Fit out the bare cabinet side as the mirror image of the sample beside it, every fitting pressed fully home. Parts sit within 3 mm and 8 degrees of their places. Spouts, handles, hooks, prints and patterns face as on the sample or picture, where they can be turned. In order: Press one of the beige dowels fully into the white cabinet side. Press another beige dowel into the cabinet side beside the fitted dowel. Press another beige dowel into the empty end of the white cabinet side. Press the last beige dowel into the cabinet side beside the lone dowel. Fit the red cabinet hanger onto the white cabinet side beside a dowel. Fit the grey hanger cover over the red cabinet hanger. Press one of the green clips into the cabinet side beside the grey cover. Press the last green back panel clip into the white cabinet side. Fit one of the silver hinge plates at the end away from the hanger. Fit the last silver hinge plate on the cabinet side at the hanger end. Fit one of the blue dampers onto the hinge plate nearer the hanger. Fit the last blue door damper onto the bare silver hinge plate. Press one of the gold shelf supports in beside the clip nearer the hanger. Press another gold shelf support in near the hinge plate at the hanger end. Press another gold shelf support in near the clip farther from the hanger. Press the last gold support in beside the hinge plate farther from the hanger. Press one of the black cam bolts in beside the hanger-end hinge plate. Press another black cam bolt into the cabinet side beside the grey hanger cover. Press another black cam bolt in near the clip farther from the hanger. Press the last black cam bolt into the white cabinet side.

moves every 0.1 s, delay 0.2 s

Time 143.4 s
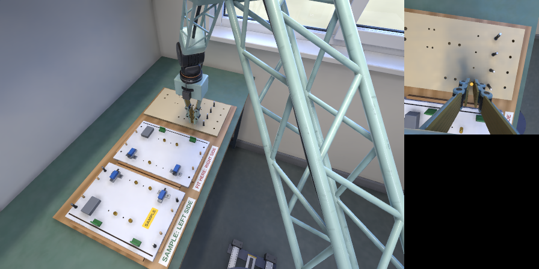C551 R489675415500600500593500462010e513500342

R486477469
R480483458
R477491452
R477498450
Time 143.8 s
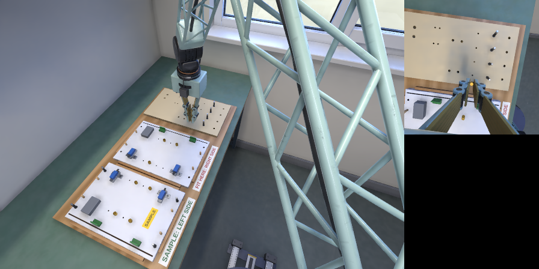C551 R484666406500600501592501462010e510490332

R477500450
R477500450
R477500449
R477500449
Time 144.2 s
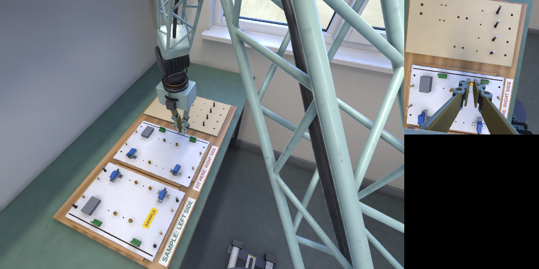C551 R474665384500600502592500462010e502482321

R477502450
R478504453
R480507457
R486511467
